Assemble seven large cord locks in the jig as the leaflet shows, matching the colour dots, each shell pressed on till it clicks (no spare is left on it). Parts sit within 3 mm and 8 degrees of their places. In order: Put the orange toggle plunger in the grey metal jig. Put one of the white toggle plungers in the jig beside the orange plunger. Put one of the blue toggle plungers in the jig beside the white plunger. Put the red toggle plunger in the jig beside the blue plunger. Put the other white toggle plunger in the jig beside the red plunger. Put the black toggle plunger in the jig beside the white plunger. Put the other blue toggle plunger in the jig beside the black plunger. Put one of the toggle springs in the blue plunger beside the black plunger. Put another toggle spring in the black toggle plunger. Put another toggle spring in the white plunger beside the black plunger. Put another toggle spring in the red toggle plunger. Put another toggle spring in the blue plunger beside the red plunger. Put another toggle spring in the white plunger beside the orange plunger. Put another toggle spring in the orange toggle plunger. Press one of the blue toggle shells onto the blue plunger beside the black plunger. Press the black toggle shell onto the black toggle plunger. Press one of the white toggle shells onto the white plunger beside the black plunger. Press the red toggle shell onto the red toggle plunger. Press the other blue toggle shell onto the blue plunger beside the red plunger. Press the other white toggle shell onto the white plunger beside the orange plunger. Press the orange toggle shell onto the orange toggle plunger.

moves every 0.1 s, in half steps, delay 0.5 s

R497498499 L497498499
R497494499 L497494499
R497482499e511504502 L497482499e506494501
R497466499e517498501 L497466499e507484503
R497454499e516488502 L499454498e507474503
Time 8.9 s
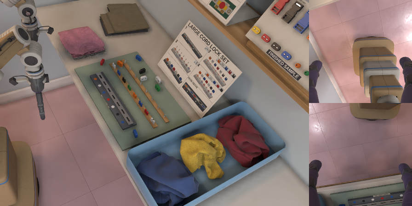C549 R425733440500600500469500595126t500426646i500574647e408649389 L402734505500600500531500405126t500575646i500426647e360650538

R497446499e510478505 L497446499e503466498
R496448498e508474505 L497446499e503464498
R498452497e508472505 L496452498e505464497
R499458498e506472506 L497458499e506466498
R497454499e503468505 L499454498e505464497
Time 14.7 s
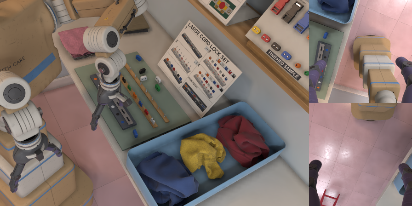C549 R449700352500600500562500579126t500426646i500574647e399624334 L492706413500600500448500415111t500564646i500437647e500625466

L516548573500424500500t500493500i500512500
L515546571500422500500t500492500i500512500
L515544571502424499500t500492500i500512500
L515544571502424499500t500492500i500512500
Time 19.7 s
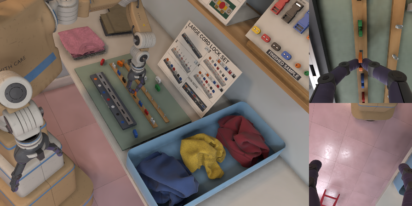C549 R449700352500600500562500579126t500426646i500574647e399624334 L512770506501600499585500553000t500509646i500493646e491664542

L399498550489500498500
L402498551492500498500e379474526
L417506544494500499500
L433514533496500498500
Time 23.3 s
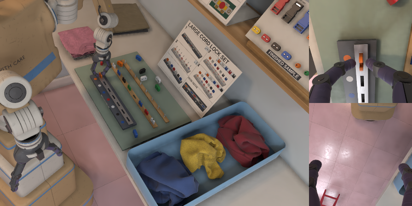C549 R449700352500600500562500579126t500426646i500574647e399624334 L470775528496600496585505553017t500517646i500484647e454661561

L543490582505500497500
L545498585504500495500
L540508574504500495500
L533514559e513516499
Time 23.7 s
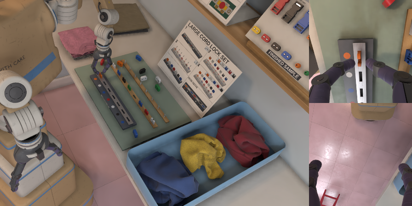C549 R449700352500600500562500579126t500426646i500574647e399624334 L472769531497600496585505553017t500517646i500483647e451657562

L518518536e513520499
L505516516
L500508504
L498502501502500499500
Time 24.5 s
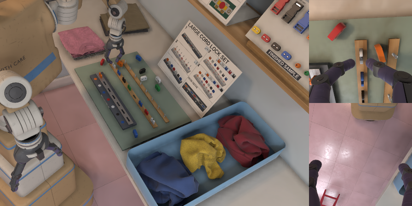C549 R449700352500600500562500579126t500426646i500574647e399625334 L484773553499600499585501553017t500517646i500483647e453658562

L497524499
L497514499
L497504499
hold
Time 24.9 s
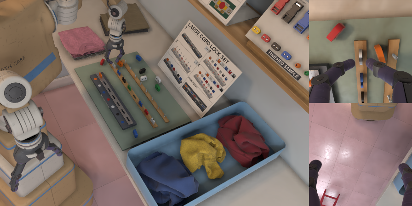C549 R449700352500600500562500579126t500426646i500574647e399625334 L484774553500600500585501553017t500517646i500483647e453659562

hold
Lt500495500i500506500
hold
Lt500495500i500506500
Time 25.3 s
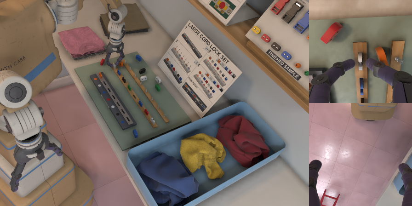C549 R449700352500600500562500579126t500426646i500574647e399625334 L484778553500600500585501553017t500517646i500483647e456661561

Lt500495500i500506500
Lt500495500i500506500
Lt500495500i500506500
Lt500498499i500504498
Lt500495497i500509495
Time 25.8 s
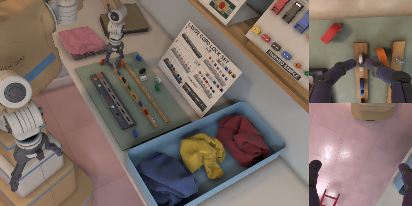C549 R449700352500600500562500579126t500426646i500574647e399625334 L484778553500600500585500553008t500513646i500488647e455661561

Lt500492496i500513493
Lt500491496
L497494499i500513494
L497474499
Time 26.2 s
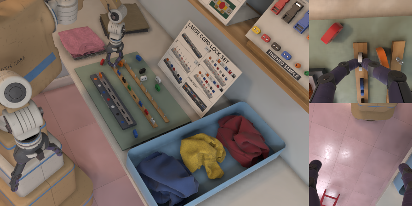C549 R449700352500600500562500579126t500426646i500574647e399625334 L484778553500600500585500553001t500509647i500491648e455661561

L497452495
L492442472496500498500
L486448445493500497500
L480466420490500495500e473492503
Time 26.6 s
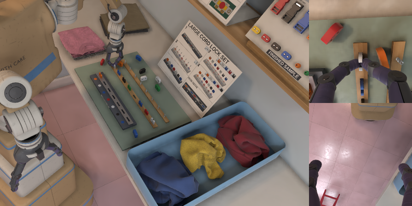C549 R449700352500600500562500579126t500426646i500574647e399625334 L484778553500600500585500553000t500508646i500493647e455661561

L476484404487500494500e481508503
L475494397485500495500e494518502
L475498402488500496500
L478504414491500497500
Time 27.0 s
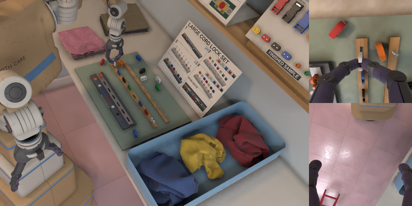C549 R449700352500600500562500579126t500426646i500574647e399625334 L483769549500600498585500553000t500508646i500493647e450655562

L484512434494500499500
L491520463
L494520487
L497512499
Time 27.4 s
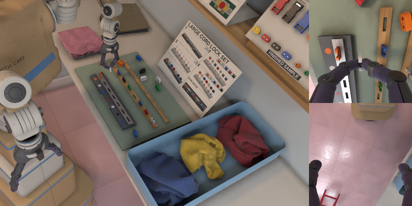C549 R449700352500600500562500579126t500426646i500574647e399624334 L479766529504599490585502553000t500508646i500493647e448657562

hold
hold
hold
L496506498497500499500
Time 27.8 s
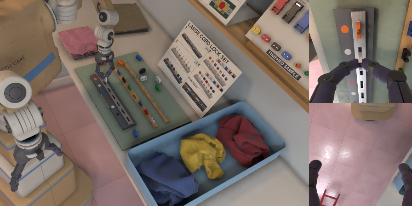C549 R449700352500600500562500579126t500426646i500574647e399624334 L476770518505599487585503553000t500508646i500493647e453661562

L496514500498502501500e502514499
L497512502501502502500
L497504502505500504500
L498502497513500509500
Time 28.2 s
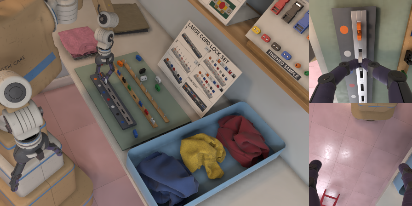C549 R449700352500600500562500579126t500426646i500574647e399624334 L476771518505599487585503553000t500508646i500493647e454662562

L501502494518500513500e586504475
L501502494515500509500e579500475
L500502496e555494479
Le527494490
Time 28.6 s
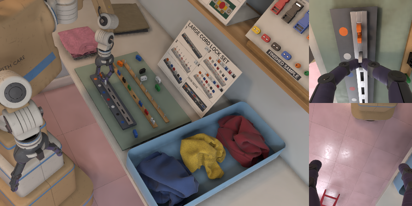C549 R449700353500600500562500579126t500426646i500574647e399624334 L476774518503599487585504552000t500508646i500493647e455664561

L497498499
hold
hold
Lt500494497i500509496
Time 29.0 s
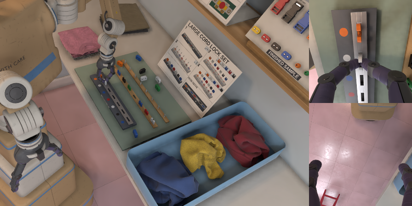C549 R449700352500600500562500579126t500426646i500574647e399624334 L476775518497600497585504553000t500508646i500493647e469664557

Lt500498499i500503499
Lt500501500i500499500
Lt500503500i500497500
Lt500505500i500495500
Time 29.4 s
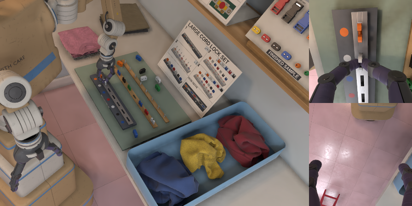C549 R449700352500600500562500579126t500426646i500574647e399624334 L476775517497600497585504553000t500508646i500493647e470663556

Lt500509500i500491500
Lt500506500i500493500
Lt500503500i500496500
L498494501
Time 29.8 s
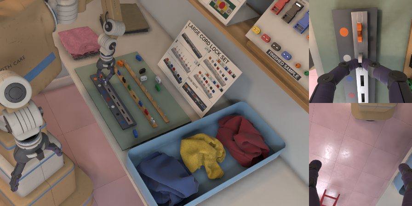C549 R449700352500600500562500579126t500426646i500574647e399624334 L476775517497600497585504553003t500510646i500491647e470663556

L499478503
L504460509e479478509
L519462533502500499500e473474513
L536476560503500498500e467480512
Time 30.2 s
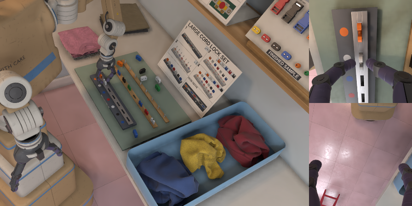C549 R449700352500600500562500579126t500426646i500574647e399624334 L476775517497600497585504553017t500517646i500483647e470663556

L548490579503500498500e470488509
L549498580503500498500e484494505
L544508569e500500500
L535514554502500496500e506504498
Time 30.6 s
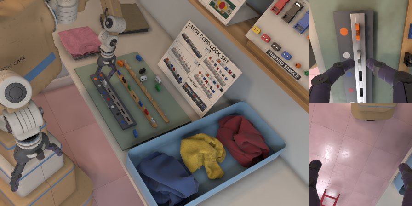C549 R449700352500600500562500579126t500426646i500574647e399624334 L478769520497600497585504553018t500517646i500483647e465660558

L520518535
L507516515
L500510504502500499500
hold
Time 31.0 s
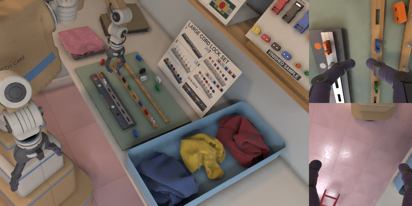C549 R449700353500600500562500579126t500426646i500574647e399624334 L489769536498600499585502553018t500517646i500483647e461658560

hold
hold
L497510499
L497524499
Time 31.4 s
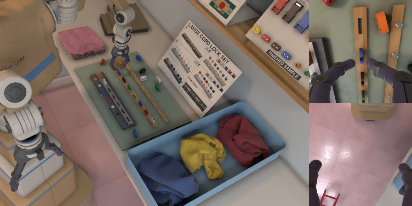C549 R449700352500600500562500579126t500426646i500574647e399624334 L492773541500600499585501553018t500517646i500483647e463659559

L499524498
L499514498
L497504499
hold
L497498499
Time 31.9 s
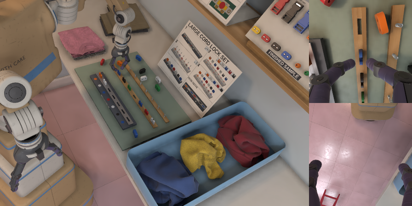C549 R449700352500600500562500579126t500426646i500574647e399624334 L492775541500600500585501553018t500517646i500483647e465660558

Lt500495500i500505500
hold
Lt500495500i500505500
Lt500495500i500506500
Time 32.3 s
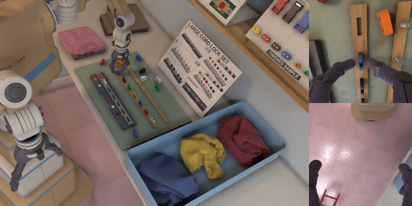C549 R449700352500600500562500579126t500426646i500574647e399624334 L492778541500600500585501553018t500517646i500483647e467661558

Lt500495500i500505500
Lt500495500i500506500
L497492499t500499500i500502499
L497474499t500497498i500507497
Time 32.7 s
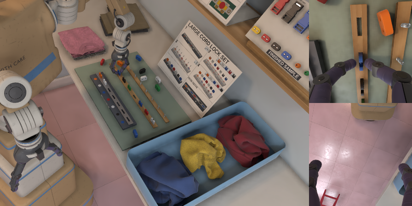C549 R449700352500600500562500579126t500426646i500574647e399624334 L492778541500600500585501553009t500513646i500487647e467661558

L496454493499500498500t500494496i500512494
L489444472496500498500t500491496i500513494
L480448444493500497500e472490508
L474464419489500498500e482498505
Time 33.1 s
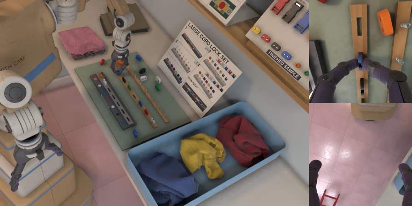C549 R449700352500600500562500579126t500426646i500574647e399624334 L492778541500600500585501553002t500509647i500491648e467661558

L474482407488500496500e500508500
L473492403488500496500
L474498407488500496500
L477508424491500497500
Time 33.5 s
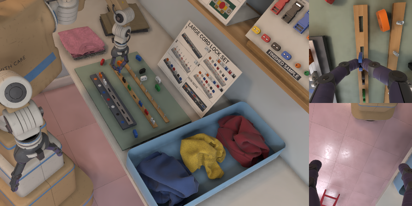C549 R449700352500600500562500579126t500426646i500574647e399624334 L491769537501600498585500553000t500508645i500492646e460657560

L482514443e554510480
L488518467497500499500e550504482
L492518488e536500486
L497510499
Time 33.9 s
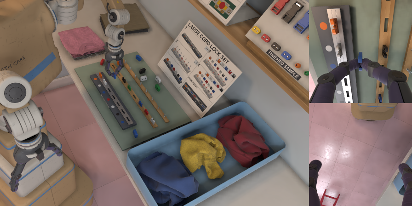C549 R449700352500600500562500579126t500426646i500574647e399624334 L486766518504599490585502553000t500508646i500492646e463660559

hold
hold
hold
L497506499496500500500
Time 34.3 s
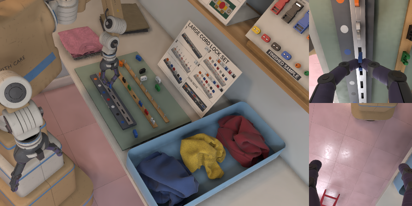C549 R449700352500600500562500579126t500426646i500574647e399624334 L483770507505599487585503553000t500508646i500492646e472661555

L496516500
L495512503499500503500e521500491
L495504503505502504500e526500485
L499502498512500507500e543506477
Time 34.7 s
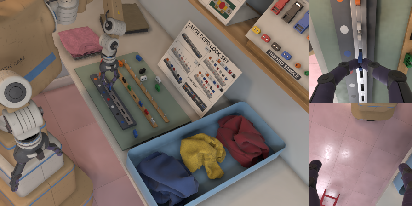C549 R449700352500600500562500579126t500426646i500574647e399624334 L483771507505599487585503553000t500508646i500492646e473661555

L501502494516500511500
L501502494515500509500
L500502496510500505500
hold
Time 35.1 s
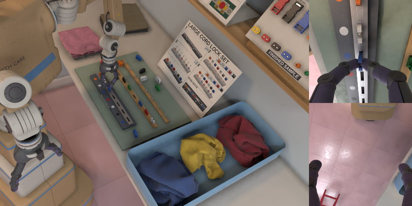C549 R449700352500600500562500579126t500426646i500574647e399624334 L483774508503599486585505553000t500508646i500492646e476661554

L497498499
hold
hold
Lt500494497i500509496
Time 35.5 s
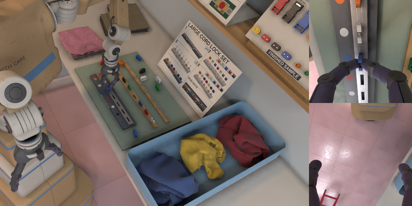C549 R449700352500600500562500579126t500426646i500574647e399624334 L483775507498600495585505553000t500508646i500492646e484664548

Lt500498499i500503499
Lt500501500i500499500
Lt500503500i500497500
Lt500505500i500495500
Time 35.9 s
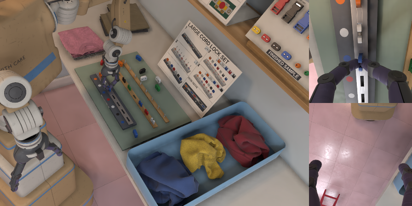C549 R449700352500600500562500579126t500426646i500574647e399624334 L483775507497600497585504553000t500508646i500492646e485664548

Lt500508500i500492500
Lt500506500
Lt500503500i500496500
L499494498
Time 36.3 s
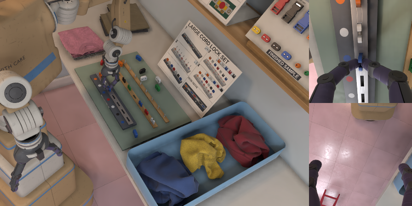C549 R449700352500600500562500579126t500426646i500574647e399624334 L483775507497600497585504553003t500510646i500491647e485664548

L502476496
L512460492
L538462478
L567476460502500499500
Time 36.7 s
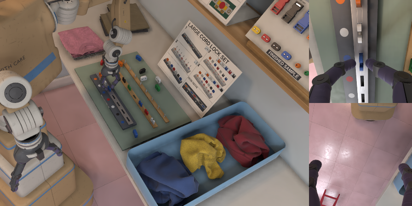C549 R449700352500600500562500579126t500426646i500574647e399624334 L483775507497600497585504553017t500517646i500484647e485664548

L587488447
L593496445503500498500
L595496444
L590496444502500496500
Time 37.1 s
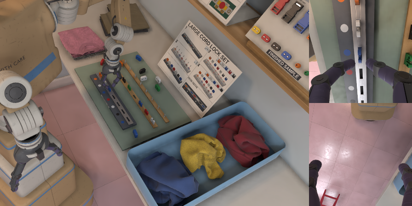C549 R449700353500600500562500579126t500426646i500574647e399624334 L487769505497600496585504553017t500517646i500483647e484663548

L590498444502500496500
L590500444502500496500
L579506452503500498500
L560512464
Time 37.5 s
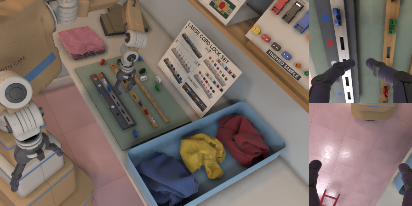C549 R449700352500600500562500579126t500426646i500574647e399624334 L506768494498600498585503553017t500517646i500483647e496666537

L536518479
L517518489
L503510498
L498502501501500497500
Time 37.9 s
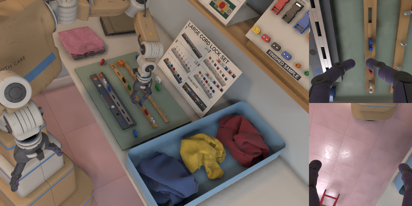C549 R449700352500600500562500579126t500426646i500574647e399624334 L525769482499600499585502553017t500517646i500483647e505668522

hold
hold
L497510499
L498524501
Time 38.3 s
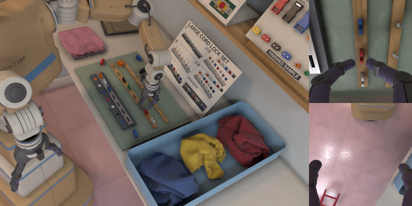C549 R449700352500600500562500579126t500426646i500574647e399624334 L530773479499600500585501553017t500517646i500483647e508670516

L498524501
L497514499
L497504499
hold
